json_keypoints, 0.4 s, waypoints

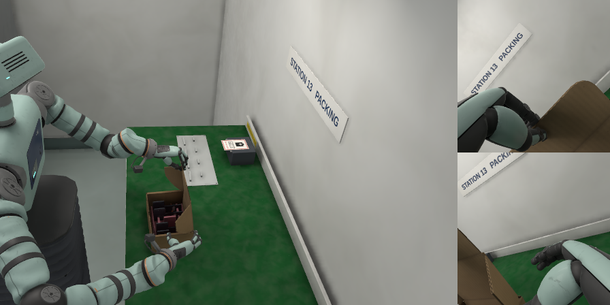R 515 -190 174, 5 94 -34, 100 -5 1, 69, tips 13 -2 104, 18 80 106, 4 80 105. L 527 1 286, 50 4 -86, -86 -6 -50, 0, tips 13 -34 104, 17 -44 106, 4 -44 105. Base. Camera 399 -1019 1123, 21 78 -59, 98 -19 11
{"right": {"points": [508.7, -303.2, 214.6, 470.3, -188.2, 173.5, 559.2, -192.7, 174.2], "thumb": [12.8, -1.6, 104.4], "index": [17.8, 79.6, 105.8], "middle": [3.5, 80.4, 105.5]}, "left": {"points": [466.4, -3.9, 389.3, 517.9, 0.2, 280.5, 535.2, 1.3, 290.6], "thumb": [12.5, -34.3, 104.0], "index": [17.1, -43.7, 105.6], "middle": [4.4, -44.5, 105.2]}, "base": [0.0, 0.0, 0.000]}

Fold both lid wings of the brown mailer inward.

{"right": {"points": [508.7, -302.9, 215.0, 470.3, -188.1, 173.7, 559.0, -192.4, 174.6], "thumb": [13.0, -1.6, 104.7], "index": [17.7, 79.8, 105.7], "middle": [3.5, 80.7, 105.3]}, "left": {"points": [467.4, -3.5, 389.6, 519.1, 0.6, 281.0, 536.7, 1.7, 291.3], "thumb": [16.4, -58.9, 92.0], "index": [16.2, -24.8, 96.0], "middle": [4.3, -36.1, 100.9]}, "base": [0.0, -0.2, 0.000]}
